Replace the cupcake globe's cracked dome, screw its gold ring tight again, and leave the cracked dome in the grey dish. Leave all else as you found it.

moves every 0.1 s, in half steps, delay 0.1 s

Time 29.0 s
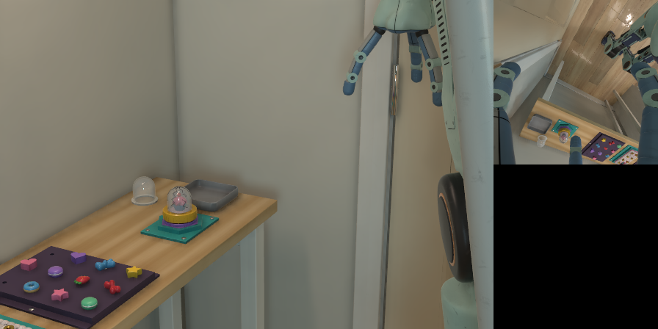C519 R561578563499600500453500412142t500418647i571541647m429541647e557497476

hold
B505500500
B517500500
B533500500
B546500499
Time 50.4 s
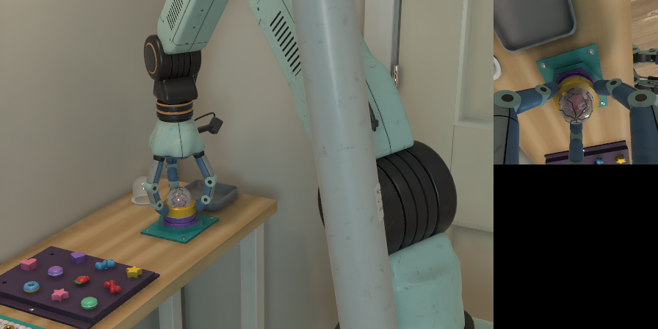C519 R471630572500600500527500404051t500467646i530516646m471517646e505513512

R502454499500496500500
R496450491500496500500
R487450479500494500500
R475464456500494500500
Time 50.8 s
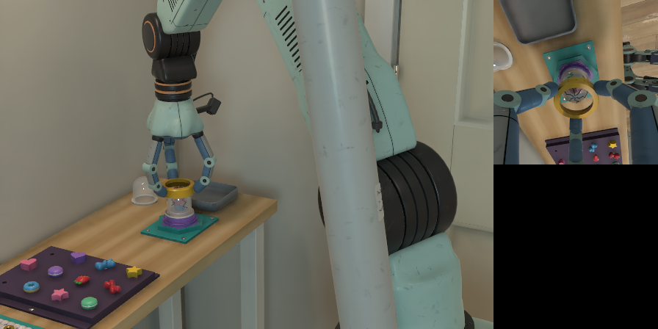C519 R471620571500600500530500405051t500467646i530516646m471517646e507509508

R461482432500494500500
R455500423499496498500
R458514426499496498500
R467534442498494501500
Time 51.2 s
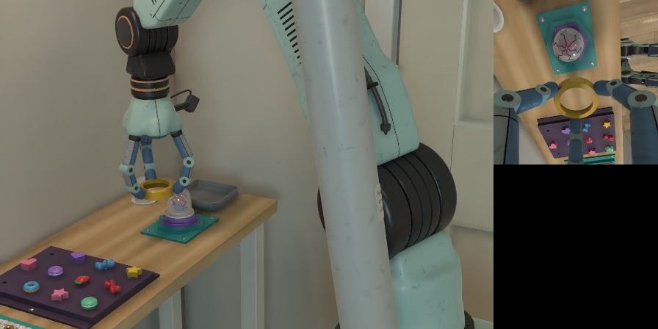C519 R462617556500600501534500406051t500467646i530516646m471517646e507505500

R478552464499494503500
R487564479498494501500
R494560492500494500500t500514495m521491492
R498550496500496500500
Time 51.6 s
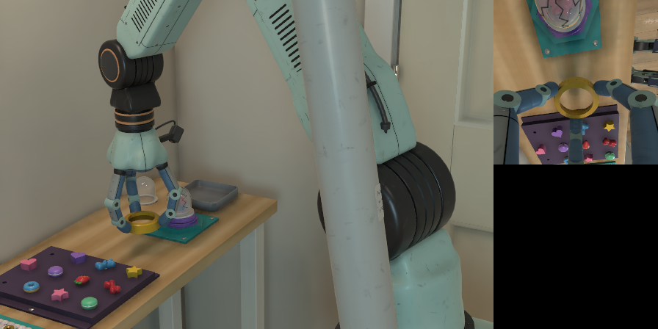C519 R458629549500600500539500408051t500467646i530517646m471517646e503507500

R500540500501496502500
R500532500501494502500
R500522500
R500512500500498500500
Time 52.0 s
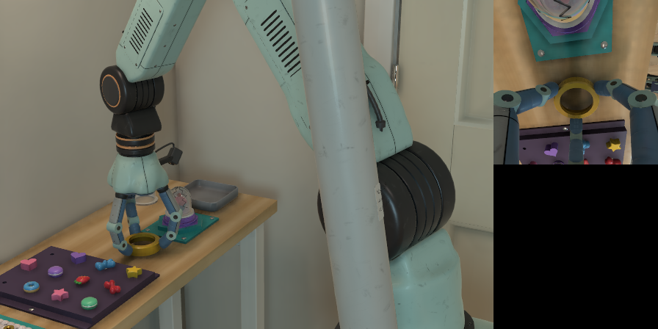C519 R458637549500600500542500409051t500468646i530517646m471518646e499511503

Rt500514495i478489491m522490491
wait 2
Rt500507498i488494497m511495497
Rt500501500i499500500m500499500
Rt500498500i502501500m498501500
Rt500496500i503502500m497502500
hold
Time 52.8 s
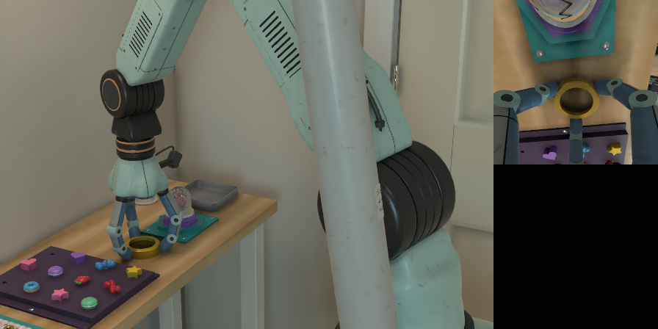C519 R458638549500600500542500409055t500466646i532517647m469518646e499511504

hold
Rt500498500i501501500m499500500
Rm499500500
R500490500500502500500
R500472500500508500500t500499500i500501500m499500500
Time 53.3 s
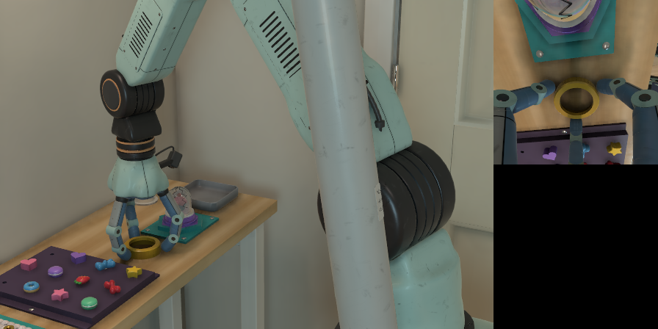C519 R458638549500600500542500409061t500462646i534519647m467519646e499511504

R503448501500514500500t500499501
R505424507500518500500
R514420524500520500500t500504500i496498500m504498500
R528436551499522498500t500503499i496498499
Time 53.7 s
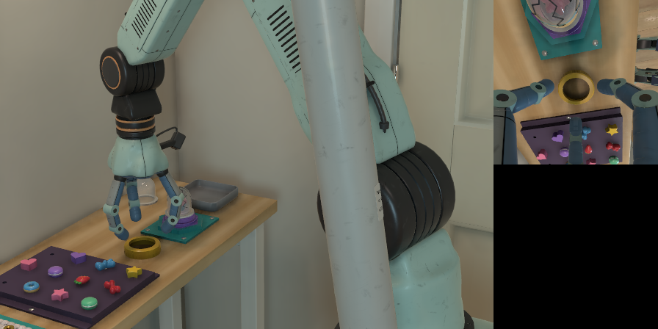C519 R458627549500600500534501406062t500461647i534520647m466519646e503507500

R541460572499522498500t500511497i486492496m513492496
R549484586500522500500t500503499i496498499m503498499
R546496578500520500500t500509498i489494497m510494497
R533500558500516500500t500497502i505503502m495503502
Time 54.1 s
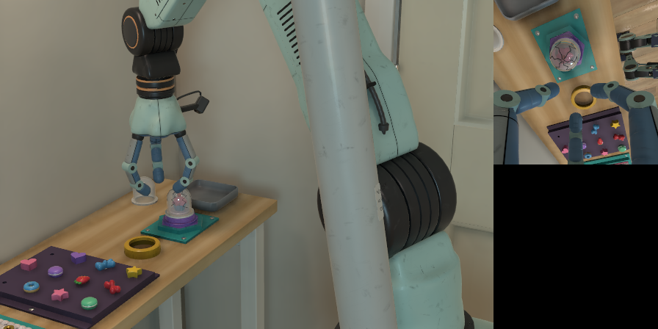C519 R467617564500600500518500402043t500469645i524514644m475514644e508506502

R518500534500510500500i506503502
R507500512
Rm497502501
R500500500t500499500
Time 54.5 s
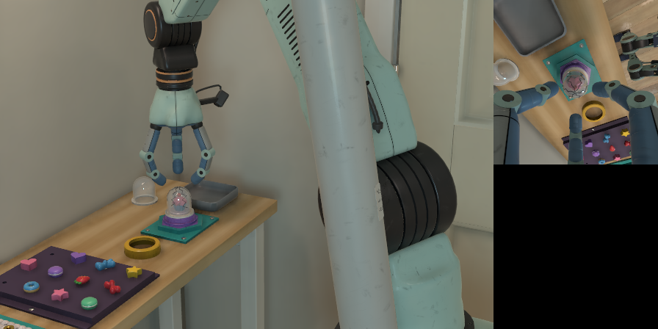C519 R472617572499600500510500400050t500466647i529517646m471516646e508508507

hold
R500506500t500503499i497498499m503498499
R500518500t500507498i493496498m507496498
R498528501501500497500t500502500i498499500m502499500
